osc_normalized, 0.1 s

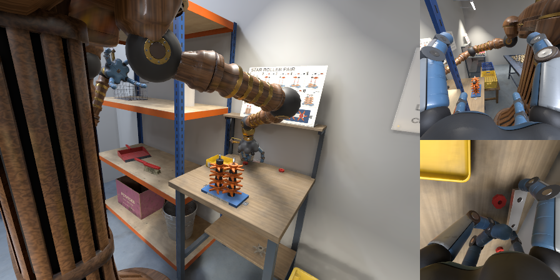R 827 -126 25, 25 4 -97, 80 -57 19, 52, tips 0 21 150, 93 -2 179, -3 93 179, 28 0 107. L 300 305 549, -6 -100 5, -74 7 67, 195, tips 0 110 179, 110 0 179, 0 -110 179, -110 0 179. Base. Camera -200 -653 495, 74 61 -28, 65 -76 4

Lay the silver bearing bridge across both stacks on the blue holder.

[-0.072, -0.033, 0.055, 0.004, 0.000, 0.160, 0.62, 0.000, 0.000, 0.000, 0.000, 0.000, 0.000, 0.000, 0.000, 0.000, 0.000, 0.000, 0.000, 0.000, 0.000, 0.000, 0.000, 0.000, 0.000, -1.00, 0.000, 0.000, 0.000, 0.000, 0.000, 0.000, 0.000, 0.000, 0.000, 0.000, 0.000, 0.000, 0.000, 0.000, 0.000]
